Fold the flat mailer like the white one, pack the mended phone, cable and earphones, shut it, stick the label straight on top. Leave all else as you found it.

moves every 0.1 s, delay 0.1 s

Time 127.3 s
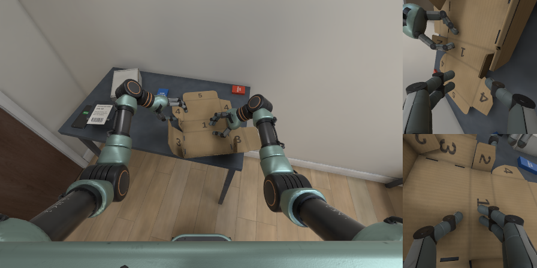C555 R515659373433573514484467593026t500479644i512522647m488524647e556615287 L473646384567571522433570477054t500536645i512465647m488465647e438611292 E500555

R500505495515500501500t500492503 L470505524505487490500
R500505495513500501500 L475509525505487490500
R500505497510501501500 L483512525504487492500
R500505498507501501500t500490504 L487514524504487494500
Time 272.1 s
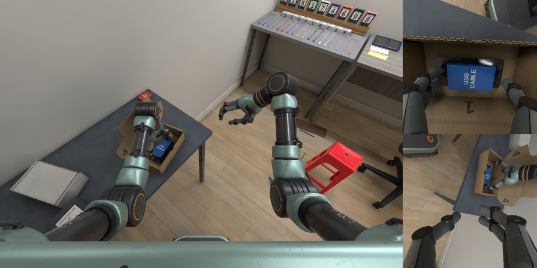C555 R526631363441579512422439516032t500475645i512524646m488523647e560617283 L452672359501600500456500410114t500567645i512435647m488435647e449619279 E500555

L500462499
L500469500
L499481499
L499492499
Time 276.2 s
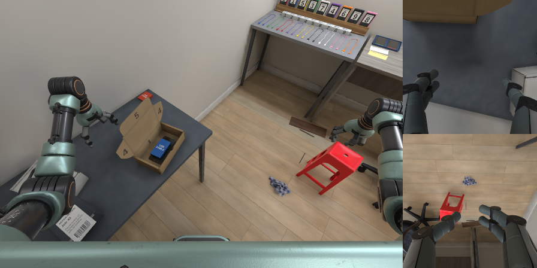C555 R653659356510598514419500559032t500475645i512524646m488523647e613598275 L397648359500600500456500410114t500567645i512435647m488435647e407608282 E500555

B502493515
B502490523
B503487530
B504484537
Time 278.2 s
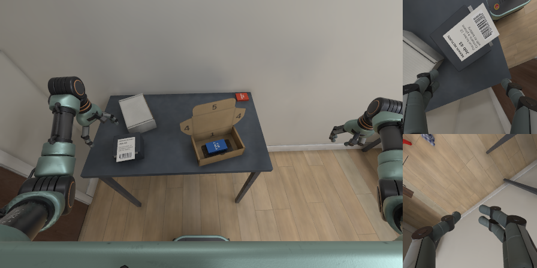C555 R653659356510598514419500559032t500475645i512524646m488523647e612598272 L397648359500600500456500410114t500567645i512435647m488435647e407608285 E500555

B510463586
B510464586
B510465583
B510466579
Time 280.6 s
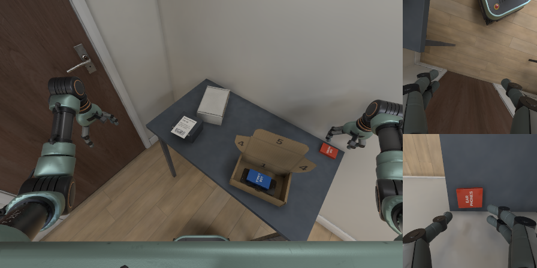C555 R653662356510598514419500559071t500455646i512543647m488543647e612598276 L397648359500600500456500410114t500567645i512435647m488435647e407608282 E500555

hold
R499499499
hold
hold
hold
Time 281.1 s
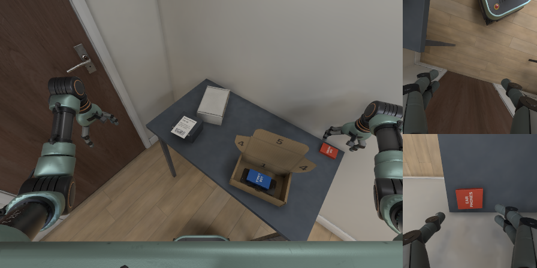C555 R653663356510599514420500560091t500445645i512553647m488554647e611598277 L397648359500600500456500410114t500567645i512435647m488435647e407608282 E500555

R499498499
hold
R499498499
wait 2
R499506499
R499515499
R499524499
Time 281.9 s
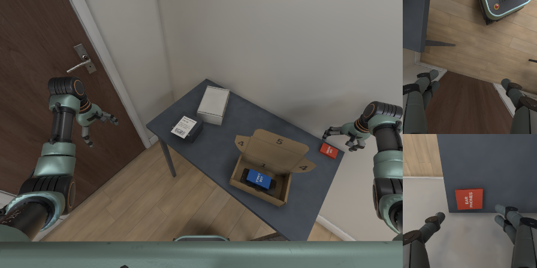C555 R653665356510599514420500560091t500445645i512553647m488554647e611598277 L397648359500600500456500410114t500567645i512435647m488435647e407608282 E500555

R499527499
R499528499
R500523499501500500500
R499516499
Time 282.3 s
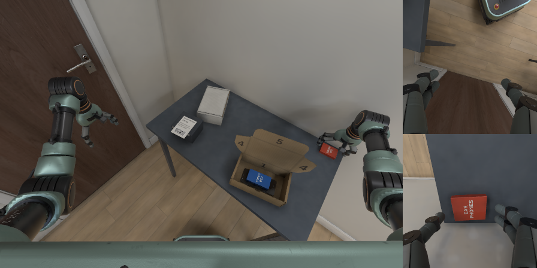C555 R653676356510599514420500560091t500445645i512553647m488554647e608598281 L397648359500600500456500410114t500567645i512435647m488435647e407608282 E500555

R499510499
hold
R499500499
hold
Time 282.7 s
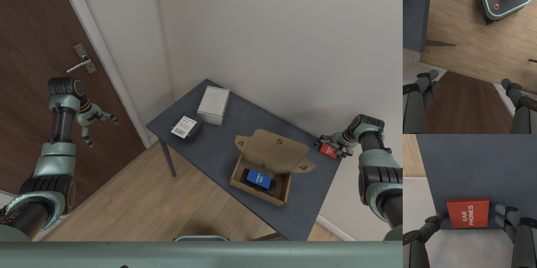C555 R653680356510598514420499560091t500445645i512553647m488554647e606597284 L397648359500600500456500410114t500567645i512435647m488435647e407608282 E500555

hold
Rt500507500i500495500m500496500
hold
Rt500505500i500495500m500496500
Ri500495500m500496500
Ri500495500m500496500
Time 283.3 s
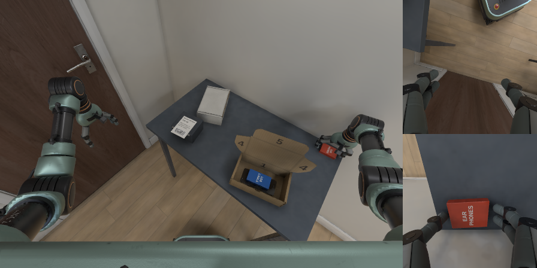C555 R653680356510598514420499560082t500451645i512549646m488551647e606598284 L397648359500600500456500410114t500567645i512435647m488435647e407608282 E500555

Rt500501500i500495500m500496500
Rt500502500i500495500m500495500
Rt500503500i500495500m500495500
Rt500503500i500495500m500495500
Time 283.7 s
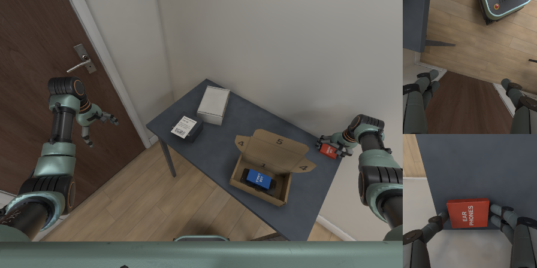C555 R653680356510598514420499560076t500452645i512544646m488546647e606598284 L397648359500600500456500410114t500567645i512435647m488435647e407608282 E500555

Rt500503500i500495500m500495500
Rt500503500i500495500m500495500
Rt500505500i500495500m500495500
Rt500499500i500500501m500495500
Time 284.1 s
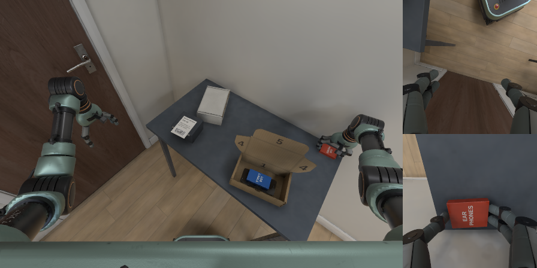C555 R653680356510598514420499560068t500455645i512540646m488540647e606598284 L397648359500600500456500410114t500567645i512435647m488435647e407608282 E500555

Rt500503500i500498500m500498500
Rt500507500i500495500m500496500
Rt500511499i500493499m500495499
R500497498m500494499
R500494498t500510499i500491499m500492499
R500487498
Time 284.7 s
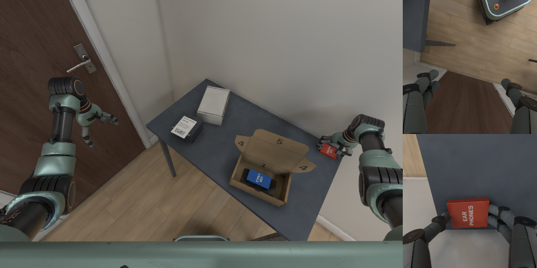C555 R653680356510598514420499560065t500457645i512539647m488539647e606598283 L397648359500600500456500410114t500567645i512435647m488435647e407608282 E500555

R499476499
R499466499
R500458499
R500461498
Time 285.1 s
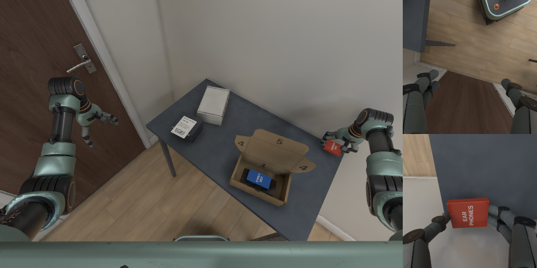C555 R653672356510598515420500560065t500457645i512539647m488539647e609599279 L397648359500600500456500410114t500567645i512435647m488435647e407608282 E500555

R500470498
R499482499
R499492499
hold
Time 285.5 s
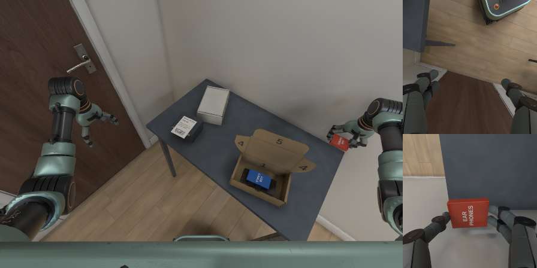C555 R653659356510598515420499560065t500457645i512539647m488539647e613598275 L397648359500600500456500410114t500567645i512435647m488435647e407608282 E500555

hold
B500501500
B495508496
B487521489
B479535480
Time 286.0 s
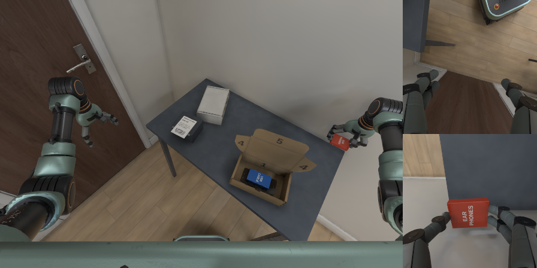C555 R652660355510599514420499560065t500457645i512539647m488539647e612597275 L397647358500600500456500410114t500567645i512435647m488435647e406608281 E500555

B475544476
B474545475
B477540478
B484528484
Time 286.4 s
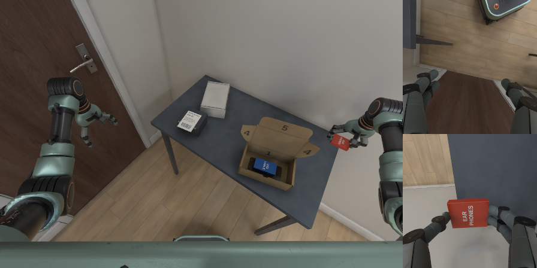C555 R653658356510598515420500560065t500457645i512539647m488539647e616598278 L397648359501600500456500410114t500567645i512435647m488435647e409609283 E500555

B493513493
hold
hold
hold
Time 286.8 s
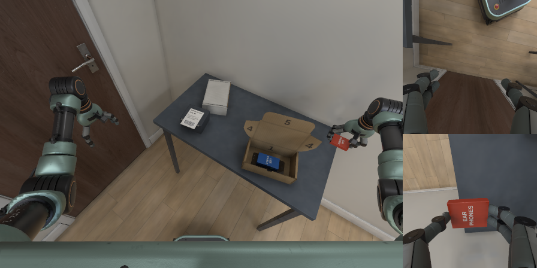C555 R653659356510598514420500560065t500457645i512539647m488539647e613597276 L398648359501600500456500410114t500567645i512435647m488435647e407608283 E500555

hold
hold
hold
hold
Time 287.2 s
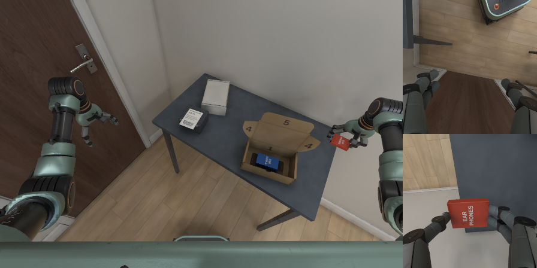C555 R653659356510598515420499560065t500457645i512539647m488539647e613598276 L397647359500600500456500410114t500567645i512435647m488435647e407609282 E500555

hold
hold
hold
R503493490500499500500
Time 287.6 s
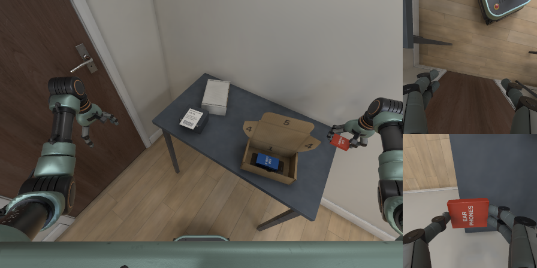C555 R653659356510598514420499560065t500457645i512539647m488539647e612598275 L397648359500600500456500410114t500567645i512435647m488435647e406608282 E500555

R508487479500497500500
R514480465500495500500
R514476457501493500500
R501477457501493500500
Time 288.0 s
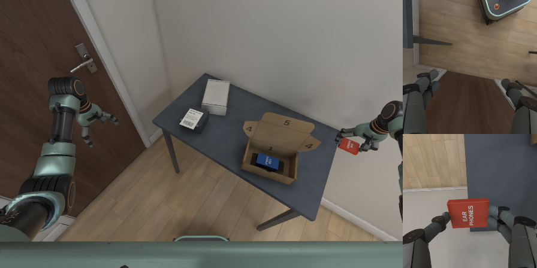C555 R657654346510598515417500556065t500457645i512539647m488539647e619596266 L397648359500600500456500410114t500567645i512435647m488435647e407608282 E500555

R481482463500493500500
R460488470500493500500
R447493477500494501500
R441496479500494501500
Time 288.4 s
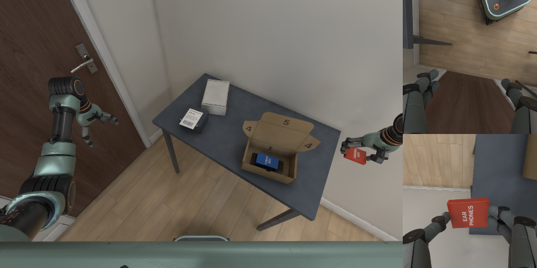C555 R647648333509598516412500547065t500457645i512539647m488539647e632582246 L397647359500600500456500410114t500567645i512435647m488435647e406608283 E500555

R439497480500495501500
R440497479500495501500
R440496479500496501500
R441496480500496501500
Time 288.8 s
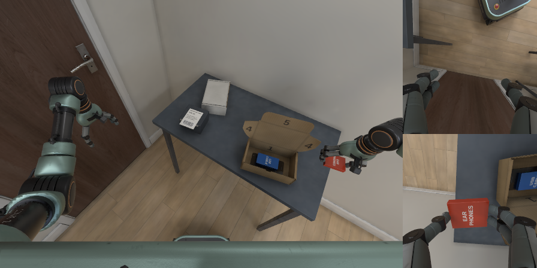C555 R623647325507598517409500540065t500457645i512539647m488539647e638567241 L397648359500600500456500410114t500567645i512435647m488435647e407608283 E500555

R441497481500497501500
R446497483500498500500
R449498485500498500500
R458500495
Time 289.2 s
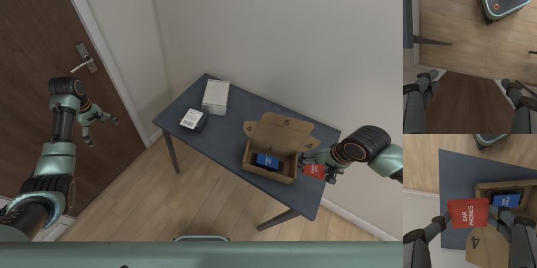C555 R600646318507598517407500537065t500457645i512539647m488539647e633581237 L397648359500600500456500410114t500567645i512435647m488435647e407608283 E500555

R469503507
R475505514
R477507518500499500500
R477510528
